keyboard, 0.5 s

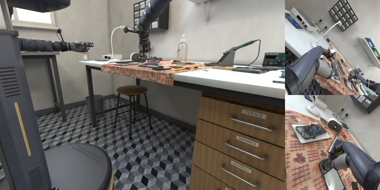R -4 40 981, 0 99 16, 5 -16 99, 3, tips 15 38 124, 24 56 125, 6 55 124, -10 42 56, -22 42 51. L -383 -48 1109, 97 0 -24, -24 0 -97, 35, tips 15 -22 124, 24 -72 125, 6 -72 125, -10 -40 66, -22 -39 59. Base. Camera 856, 0 29 96, 100 0 0

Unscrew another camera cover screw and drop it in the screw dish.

R> q5 x3 L> x1
